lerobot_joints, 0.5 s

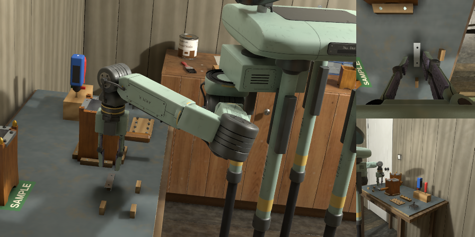R joints -81 100 73 129 71 96 55, 569 90 97, 0 0 -100, -97 26 0, 34. Torso joints 619. Base. Camera 743 1423 816, -24 -89 -39, -97 21 10
{"j1.pos": -80.9, "j2.pos": 100.2, "j3.pos": 73.1, "j4.pos": 128.5, "j5.pos": 71.4, "j6.pos": 96.4, "j7.pos": 54.7, "grip.pos": 28, "t1.pos": 618.5, "forward.pos": 0.0, "left.pos": 0.0, "turn_left.pos": 0.0}

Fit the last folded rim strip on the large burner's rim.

{"j1.pos": -82.0, "j2.pos": 98.8, "j3.pos": 75.5, "j4.pos": 129.6, "j5.pos": 74.0, "j6.pos": 95.4, "j7.pos": 55.4, "grip.pos": 28, "t1.pos": 618.6, "forward.pos": 0.0, "left.pos": 0.0, "turn_left.pos": 0.0}
